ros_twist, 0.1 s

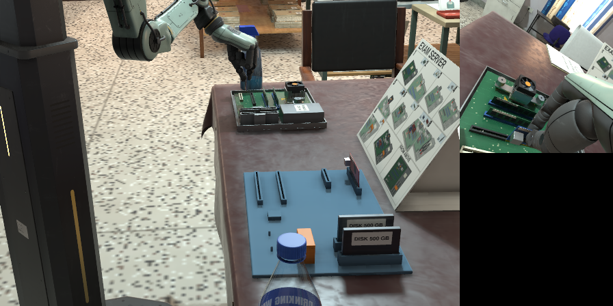R 615 86 876, 8 -8 -99, 53 -84 11, 0, tips 19 48 148, 23 63 150, 8 54 76, -14 52 68. Base. Camera -669 -1157 1398, 64 66 -40, 71 -70 -2

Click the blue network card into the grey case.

twist: {linear: {x: 0.078, y: 0.152, z: -0.052}, angular: {x: 0.00, y: 0.00, z: 0.00}}
gripper: {position: 0.000}
thumb: {thumb_x: 0.000, thumb_y: 0.000, thumb_z: 0.000}
index: {index_x: 0.000, index_y: 0.000, index_z: 0.000}
middle: {middle_x: 0.000, middle_y: 0.000, middle_z: 0.000}
ring: {ring_x: 0.000, ring_y: 0.000, ring_z: 0.000}
cmd_vel: {linear: {x: 0.000, y: 0.000}, angular: {z: 0.00}}
